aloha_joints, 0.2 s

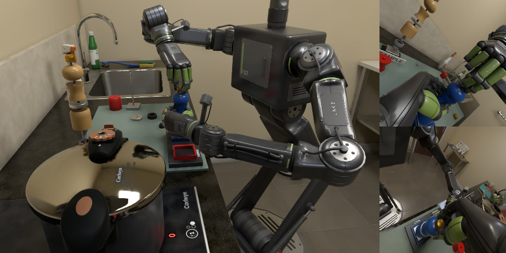R joints 97 28 -77 101 115 -74 -27, 391 8 198, 0 -3 -100, -19 98 -3, 15, tips 14 30 124, 24 61 125, 6 59 125, -9 40 59, -21 40 54. L joints 46 50 -61 108 144 -34 5, 396 16 129, -51 -85 -8, -86 52 0, 25, tips 15 -27 124, 20 -67 125, 4 -67 126, -13 -71 121, -28 -84 110. Torso joints 429. Base. Camera 747 791 487, -40 -80 -44, -89 45 0
[0.798, 0.868, -1.060, 1.878, 2.508, -0.596, 0.085, 0.26, 0.015, -0.027, 0.124, 0.020, -0.067, 0.125, 0.004, -0.067, 0.126, -0.013, -0.071, 0.121, -0.028, -0.084, 0.110, 1.694, 0.494, -1.336, 1.755, 2.014, -1.284, -0.472, 0.16, 0.014, 0.030, 0.124, 0.024, 0.061, 0.125, 0.006, 0.059, 0.125, -0.009, 0.040, 0.059, -0.021, 0.040, 0.054, 0.429, 0.000, 0.000, 0.000]

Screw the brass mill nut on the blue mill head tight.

[0.796, 0.868, -1.061, 1.877, 2.508, -0.596, 0.084, 0.11, 0.018, -0.056, 0.114, 0.020, -0.049, 0.119, 0.004, -0.055, 0.121, -0.013, -0.068, 0.121, -0.028, -0.084, 0.109, 1.805, 0.570, -1.445, 1.938, 1.794, -1.116, 0.069, 0.00, 0.017, 0.047, 0.119, 0.023, 0.051, 0.122, 0.006, 0.052, 0.122, -0.010, 0.041, 0.057, -0.021, 0.040, 0.052, 0.430, 0.000, 0.000, 0.000]
